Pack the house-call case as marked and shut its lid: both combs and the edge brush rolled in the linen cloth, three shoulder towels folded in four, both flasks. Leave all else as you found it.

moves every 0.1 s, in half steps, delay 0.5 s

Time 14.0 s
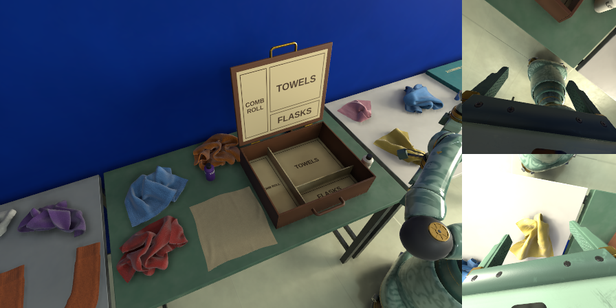C549 R695695425501600500428500431110e755634465 L640690366500600499573500569110e598640308

hold
R500488502502500502500 L496488501502500502500
R497472508504500503500 L487472504504500503500
R492450515505500505500 L477452506507500505500
R487432520509500509500 L468432509509500508500
R488422524511500510500 L464422510509500509500
R488418524511500510500 L464420510511500510500
R486418526511500510500 L462420512511500510500
R486420524511502510500 L462420512510498512500
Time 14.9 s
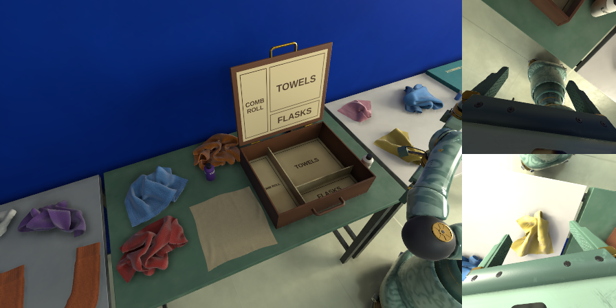C549 R695691426499600501428500431110e755633465 L638686367499600501573500569110e598638307

R486418526511502510500 L462420512510498512500e508470491
R486418526511500510500 L462420510511500510500e507476493
R489430520509500508500 L466430509509500508500
R490446515507500507500 L475446506507500507500
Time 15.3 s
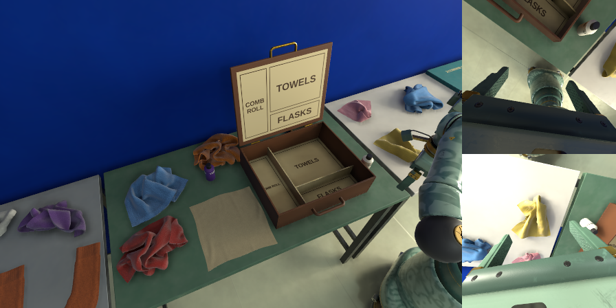C549 R692675431491599509428500431110e758624463 L630669370492599509573500568110e600630303

R494468509505500505500 L487468504
L495488503502500502500
R500498502
hold
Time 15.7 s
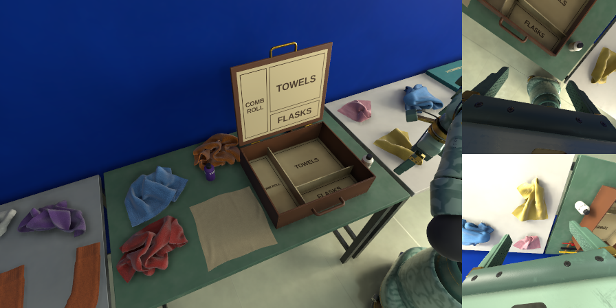C549 R688657437484597516428500431110e761615460 L621652372485598516572499569110e601623301

hold
hold
hold
L502498498
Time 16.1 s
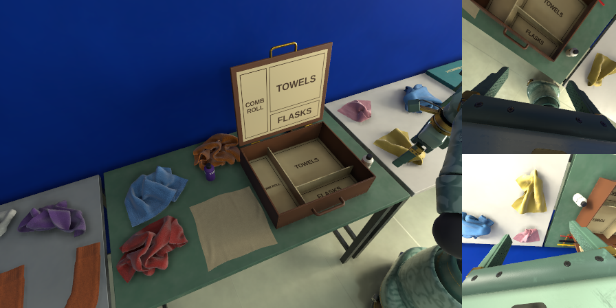C549 R687652439482597519428500431110e762611458 L618647373483597519573500569110e602620301

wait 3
B500502499
B502507497
R500498498 B504515494
B505522491
B507529488
B509536486
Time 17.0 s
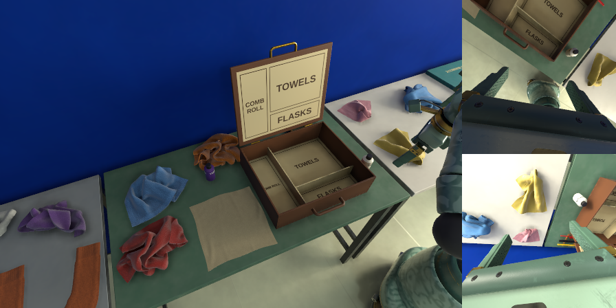C549 R687652439482597519428500431110e762611458 L619647373483597519573500569110e602620301

B511542483
B512548480
B514553478
B515558477
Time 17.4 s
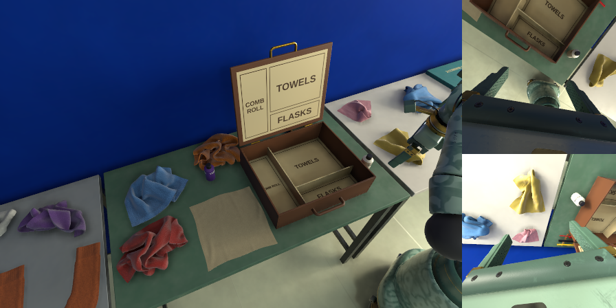C549 R684652437482597519426500432110e759611455 L614647372483597519574500568110e597620300

B516563475
B517565473
B518568472
B518569472
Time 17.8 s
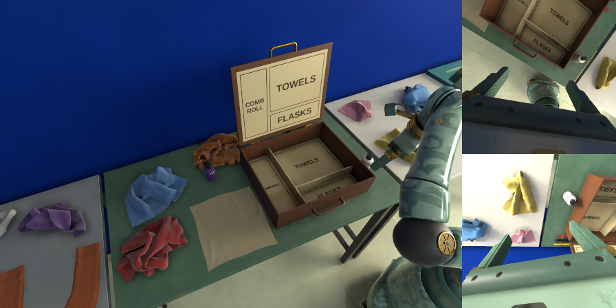C549 R673652430483597520423500436110e749611444 L601647370484597520577500564110e579620298

B518570472
B518570472
B518569471
B518568472
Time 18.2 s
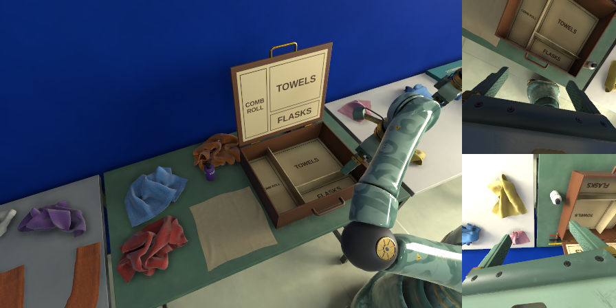C549 R657652422485597521419500442110e734611430 L580647366485597521582500558110e553620297

B517566473
B516563475
B515558477
B514554478
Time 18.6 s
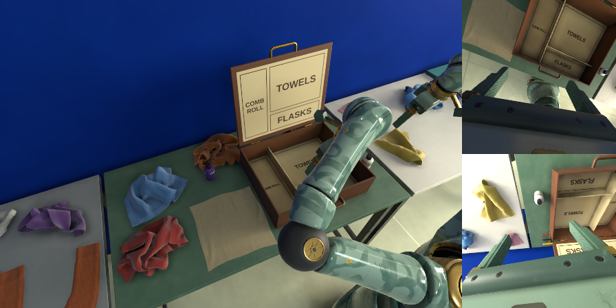C549 R638652413487597522414500449110e715611416 L556647365487597522586500551110e524620298

B513548480
B511543482
B509537485
B507531488
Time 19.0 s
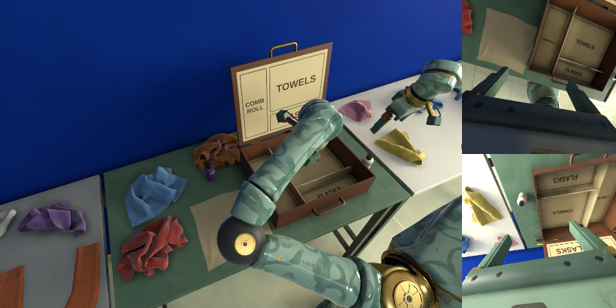C549 R618652407489597523410500456110e696611403 L533647365489597523590499544110e496620301

B506522491
B504515494
B502508497
hold
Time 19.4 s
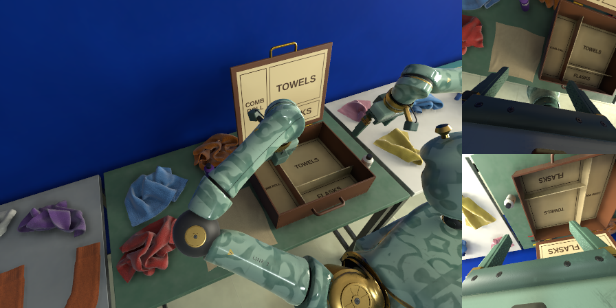C549 R604652404490597524408500462110e681611395 L517647367491597524592499538110e476620306

hold
hold
hold
hold
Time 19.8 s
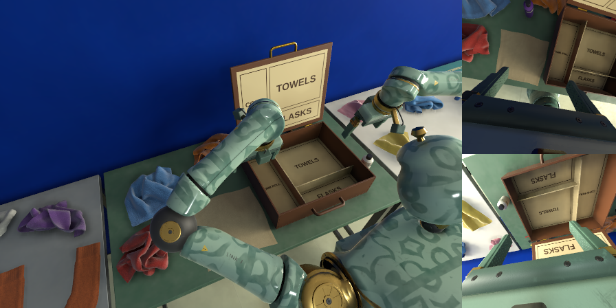C549 R597652402491597524407500464110e674611391 L509647368491597524594499535110e466620308

hold
hold
Le501492494
Le504478486
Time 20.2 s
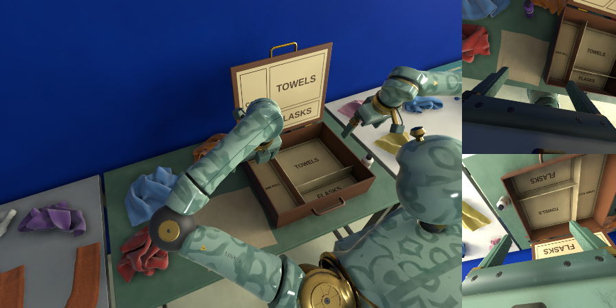C549 R597652402491597524406500465110e673611391 L508647368491597524594500535110e465620308

Le505474483
Le505472481
L498500500500504500500
L497500504500510500500e499496492
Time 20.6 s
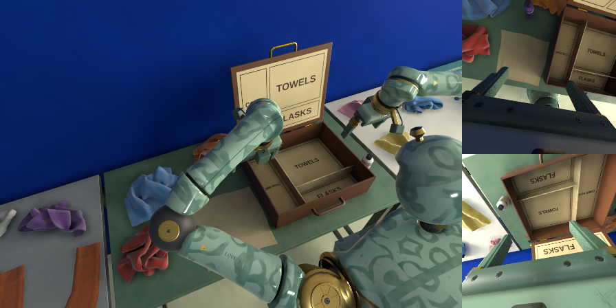C549 R597652402491597524406500465110e673611391 L508647368491597524594500535110e465620308

L495502507500520500500
L491502509500528502500
L488502510500532502500
L488502510500534500500
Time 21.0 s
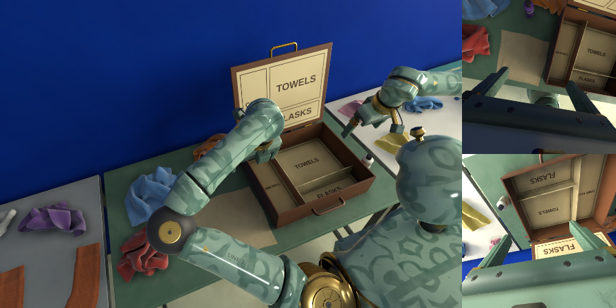C549 R597652402491597524406500465110e673611391 L508647369491597524594500535110e466615305

L490504511500534500500
L490504511500534502500
L488504510500534502500
L488504510500534500500
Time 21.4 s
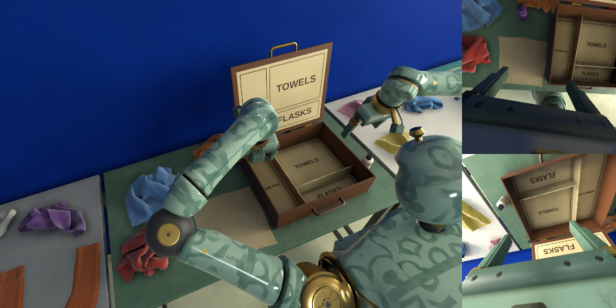C549 R597652402491597524407500465110e673611391 L507647370495597525598500519110e466616304

L490504511500534500500
L490504511500534502500
L490502511500534502500
L488502510500532502500
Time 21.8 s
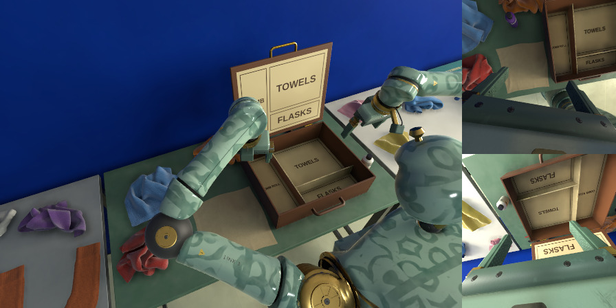C549 R597652402491597524406500465110e673611391 L504648373501597525600501493110e464620305

L488504510500532502500
L488504510500534500500
L490504511500534500500
L490504511500534502500
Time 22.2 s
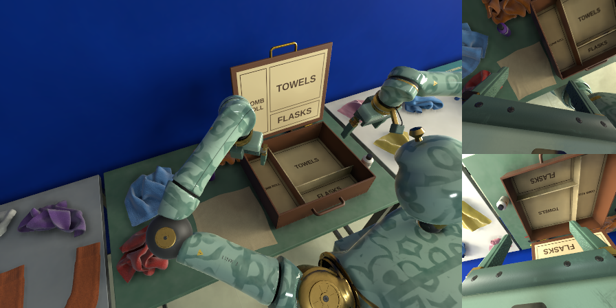C549 R597652402491597524406500465110e673611391 L502649375507597523595501468110e463624306

L489504508500534502500
L489502508500534502500
L488504510500534502500
L488504510500534502500
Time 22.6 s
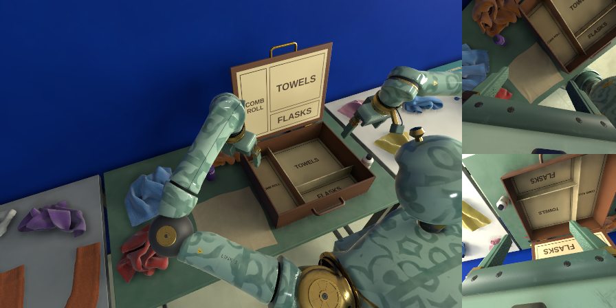C549 R597652402491597524406500465110e673611391 L499650378512597521584501445110e463627308

L489504508500532500500
L489502508500532500500
L489504508500534502500
L488504510500534502500
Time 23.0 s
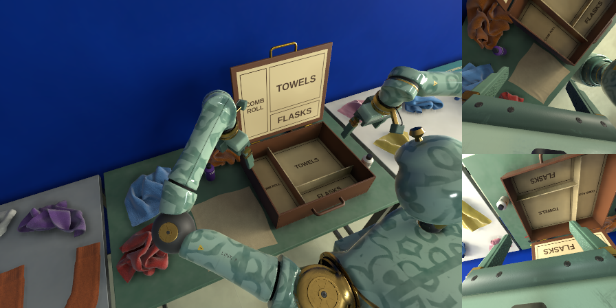C549 R597652402491597524406500465110e673611391 L497651380516597517567502425110e463630311

L488504510500534502500
L489502508500532502500
L489502508500534502500e508492511
L489504508500534502500e508488511
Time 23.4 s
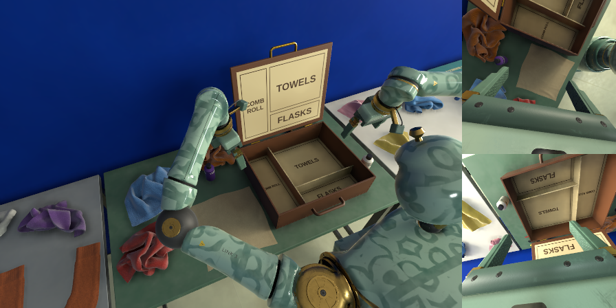C549 R597652402491597524406500465110e673611391 L494652382520597512546501411110e464631314

L489504508500532502500e509486509
L486504510500532502500e510484512
L487502508500534500500e511476510
L487504508500534502500e512466504
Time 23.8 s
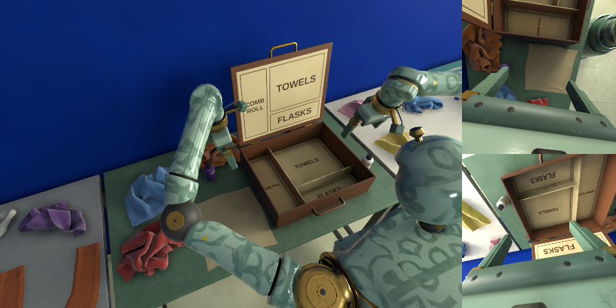C549 R597652402491597524406500465110e673611391 L492653384521598506522501402110e466632318

L489504508502530502500e511478510
L491502507502522502500e507500509
L493504505502514502500
hold
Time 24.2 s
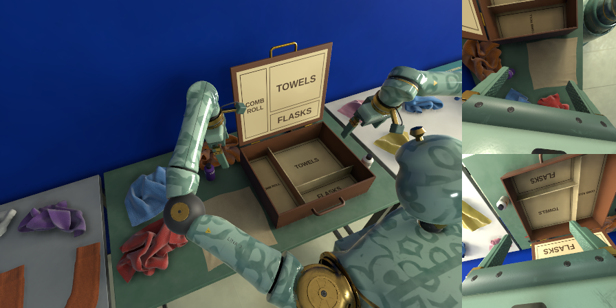C549 R597652402491597524406500465110e673611391 L489654387521598500496501400110e468629321

hold
hold
hold
B500500501
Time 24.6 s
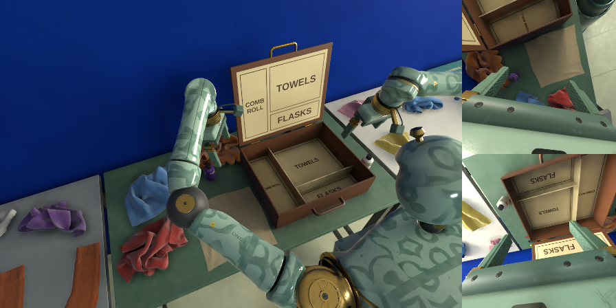C549 R597652402491597524406500465110e673611391 L486655388520598496477501403110e470625322

B501499507
B502496518
B503492532
B504490544
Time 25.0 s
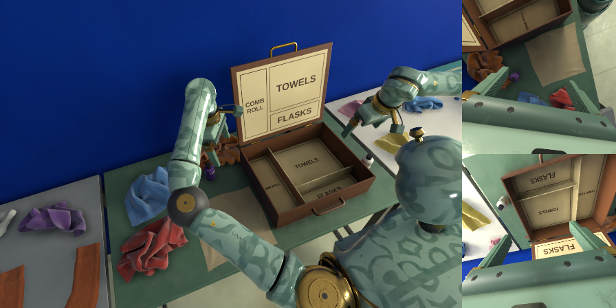C549 R597652402491597524406500465110e673611391 L486655389519598496475501403110e471626323

B506487555
B507485563
B507484570
B508483575
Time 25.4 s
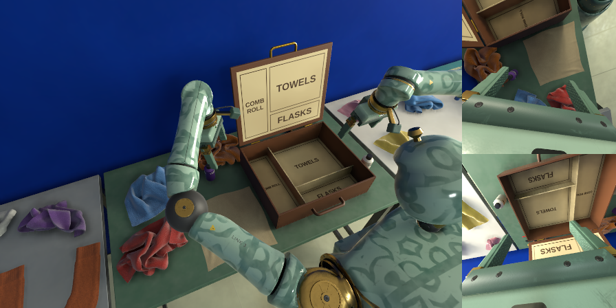C549 R593652403490597524408500461110e671611394 L483655385519598497479501402110e470626320

B508483575
B508483576
B508483572
B507484566
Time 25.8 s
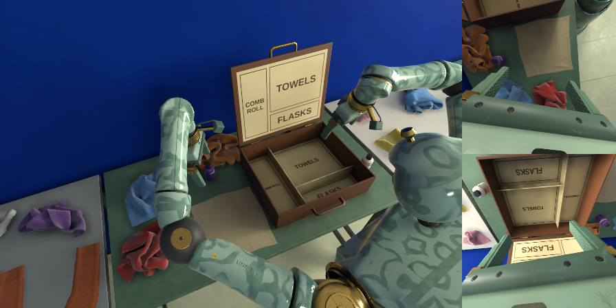C549 R577652405486597522416500446110e657611408 L472655369520598500496501400110e470626304

B506487558
B505489548
B504491536
B503494523
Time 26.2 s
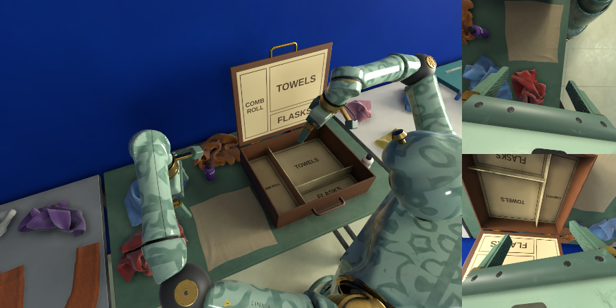C549 R556652403481597518430500428110e633611424 L461655344519598505519501402110e474626280

B501498510
hold
hold
hold
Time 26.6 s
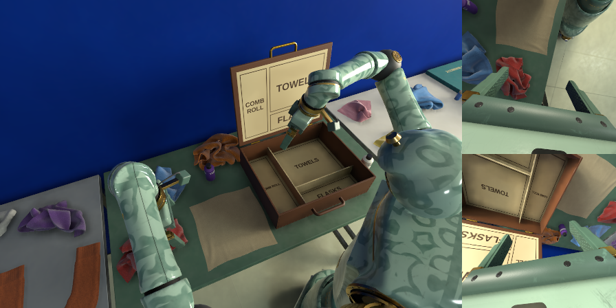C549 R541652399479597515443500418110e612611432 L457655325518598508534501406110e481626263

hold
hold
hold
hold
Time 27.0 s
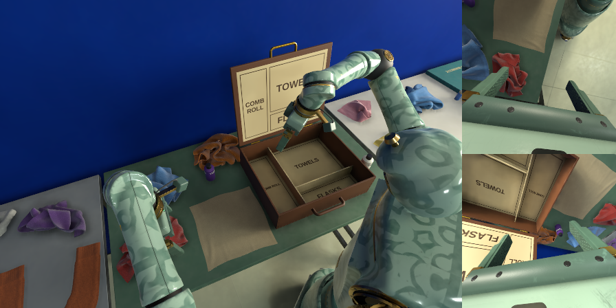C549 R539652398478597514445500416110e607611434 L457655322518598508537501407110e483626260

R500510500e498508502 L500510500e503494496
R498526502e495522505 L498526502e499504494
R498542502e492536509 L496542501e495518493
R498548502498500498500e492540511 L491558503498500498500e490536496
R500540500e492536509 L494550501e490536500
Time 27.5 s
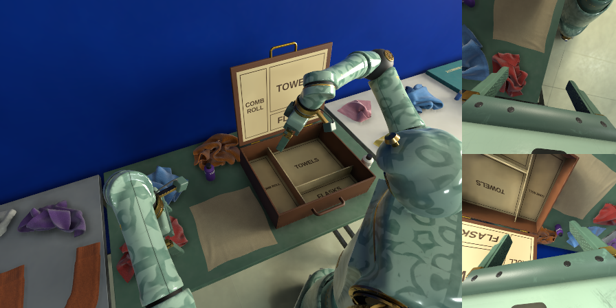C549 R539652398478597514445500417110e607611434 L457655322518598508537501407110e483626260

R502536498500500500500e493536507 L500538500500500500500e493528493
R502538498e492540509 L502540500e491532494
R502540500e490544511 L495554503498500498500e486546502
R500538500e490542511 L489560508497500495500e482550511
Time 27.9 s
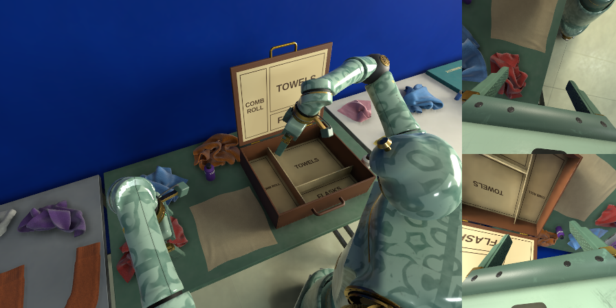C549 R538659398478597514445500417110e606616435 L456662322518598508537501407110e482627259

R500538498e490542511 L489562508497500495500e482552513
R502536498e490542511 L491562507497500495500e482554511
R504528499e491538509 L491552505497500495500e482548509
R505514497502500500500e495522505 L495528503e491528507
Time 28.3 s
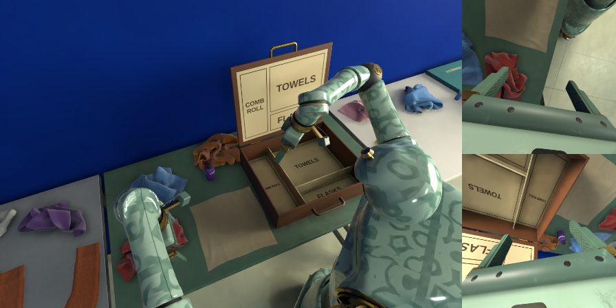C549 R538668398479597514445500417110e604624437 L456673323519598507537500407110e480635258

R505502497
L502496498
hold
hold
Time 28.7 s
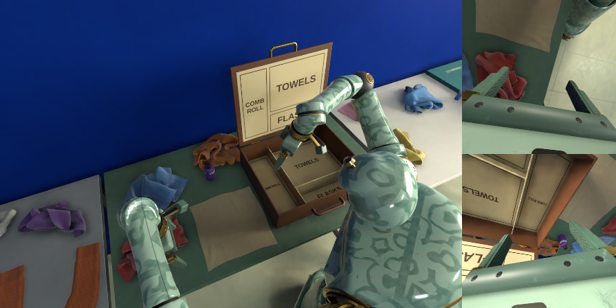C549 R538676398479597514445500417110e602633439 L453687324522597505537496407110e476646260

R502502500
R517500505498506502500
R533498511493514503496
R549498520491522505500
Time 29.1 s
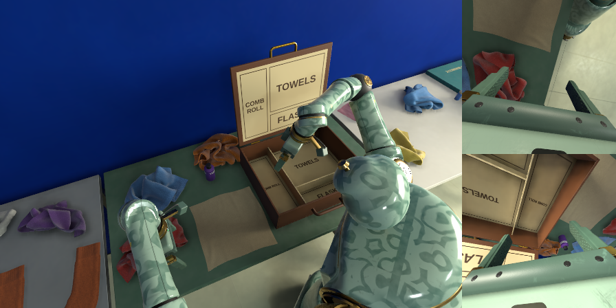C549 R539676398478597515445500417110e602636439 L453688325523597505537496407110e475650261

R560500528489528506497
R566500531489532506500
R566500531489532504500
R562500532489532504500
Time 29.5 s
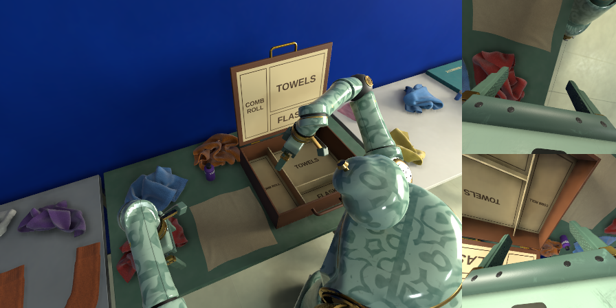C549 R541677399478597514442499418108e603636440 L452689325523597504537496407110e475650261

R561500534489532504495
R559498534489532504500
R557498535489532504497
R557500537487532506500
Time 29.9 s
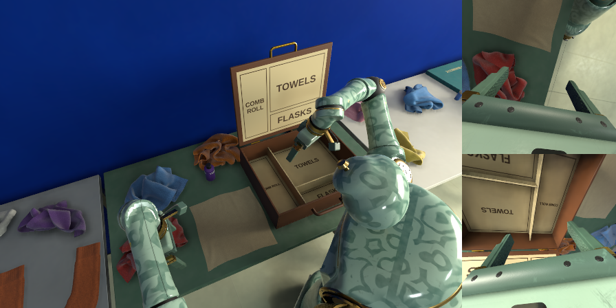C549 R554677405476597511427490433103e617642444 L452689325523597504537496407110e475650261

R555500537487532506500
R553500537489532504500
R551500536489532504495
R549500538489530504500
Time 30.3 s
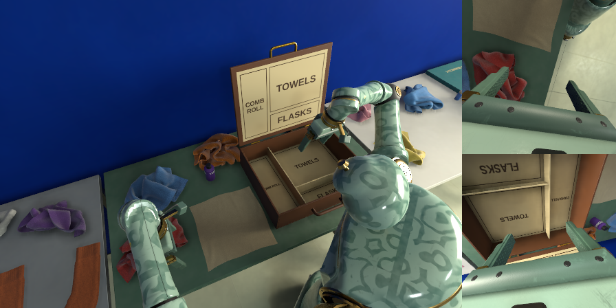C549 R567677412475596509414482453095e634650445 L452689325523597504537496407110e475650261

R548498540489532504497
R546498540489532504500
R544498539489532504500
R544500539489532504500
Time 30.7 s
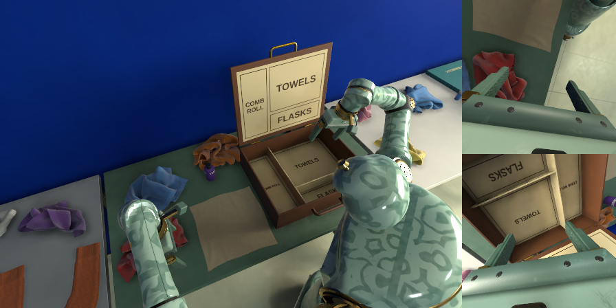C549 R578677420472596506406474477090e649660442 L452689325523597504537496407110e475650261

R542500539489532504495
R540500539489532504500
R538498539489532506497
R538498539489532506500e531510472 Le500500498
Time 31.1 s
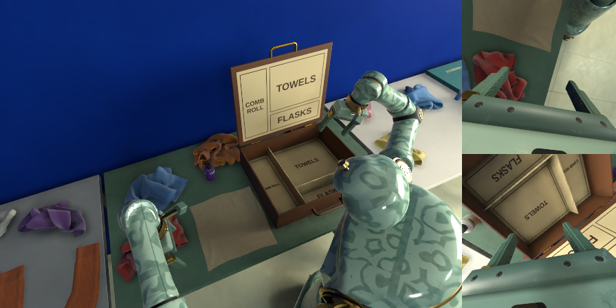C549 R588677428469595505405469502087e659669437 L452689325523597504537496407110e475650261

R536500538487530506496e531504472
R534502540485528508500e529500470 Le500498500
R534502542482526509496e524502474
R535504546480526509500
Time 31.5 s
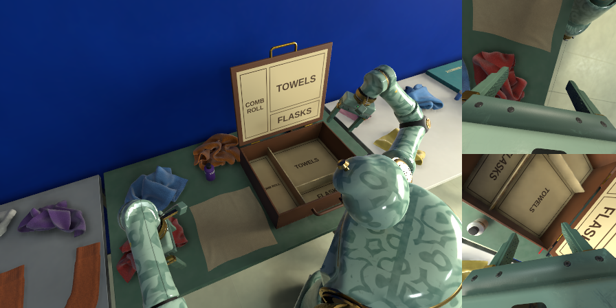C549 R597677437466594504410467527079e666676432 L452689325523597504537496407110e475650261

R535506548480524509496
R533510550480524509500
R530512551480526509496
R528514553480526509500e500510500
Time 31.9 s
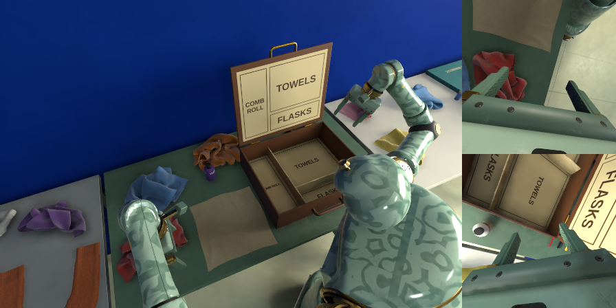C549 R605677445462592501420466550071e672677426 L452689325523597504537496407110e475650261

R526516553480526509496
R522518554480526511500
R519520556480526509496
R514520555480526509500
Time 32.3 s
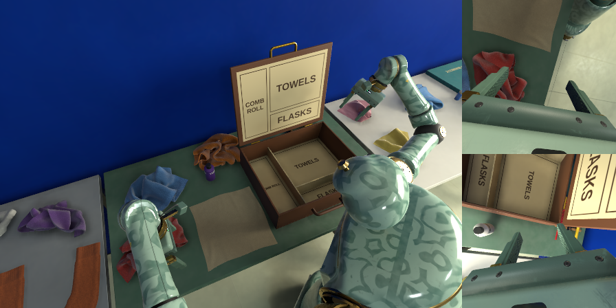C549 R612679456455589495433470568063e675678422 L452689325523597504537496407110e475650261

R508522552482526509497
R500524549482526509500
R495528546482524509494e481512515
R487534541487516508500
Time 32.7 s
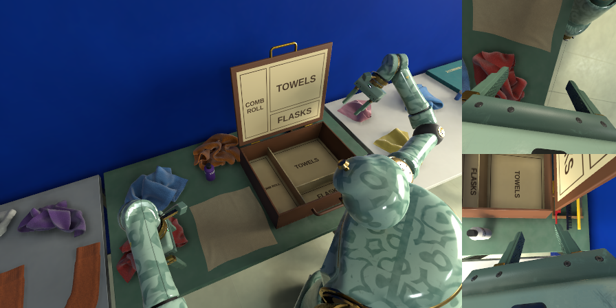C549 R617683468447584491450478584055e675679422 L452689325523597504537496407110e475650261

R480542537491508505493
R472558534496498501500
R465570531500492500497
R468566523502492500500
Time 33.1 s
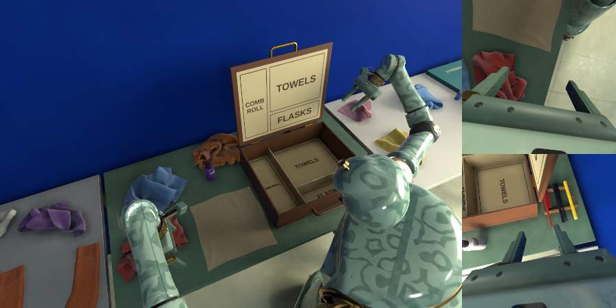C549 R619688479439579490469488594046e673680425 L452689325523597504537496407110e475650261

R475548516502494500500e484506512
R487526508
hold
hold
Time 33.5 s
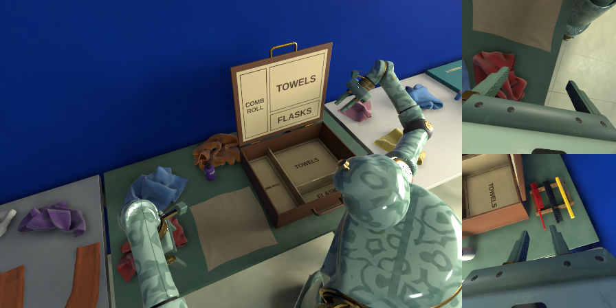C549 R614699487437576486472494596036e669681428 L452689325523597504537496407110e475650261

R500498498
R498500498
R492508497498498500500
R485520494498498500497
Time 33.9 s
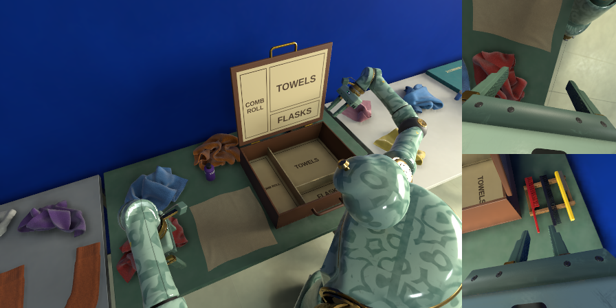C549 R609708490437576484469494595036e666681431 L452689325523597504537495407110e475650261

R477532490496496497500
R474538486494494497497
R474538486494494499500
R476536488494496499500
